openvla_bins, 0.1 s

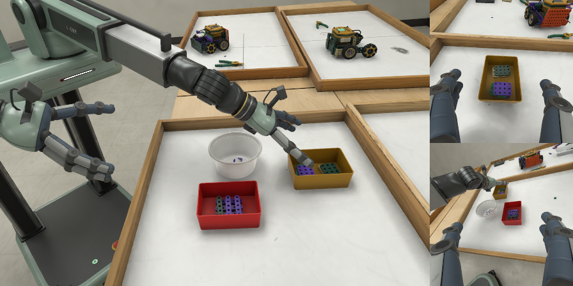R -191 -9 514, 87 18 47, 19 75 -63, 126, tips 0 -75 146, 12 74 147, -12 74 147. L 197 -4 690, 83 46 31, -1 58 -81, 126, tips 0 75 145, 12 -74 147, -12 -74 147. Camera 524, -8 -81 -58

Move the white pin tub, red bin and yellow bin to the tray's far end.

128 128 128 128 128 128 255 128 128 128 128 128 128 128 128 128 131 130 130 128 128 128 255 128 126 128 128 130 128 128 130 128
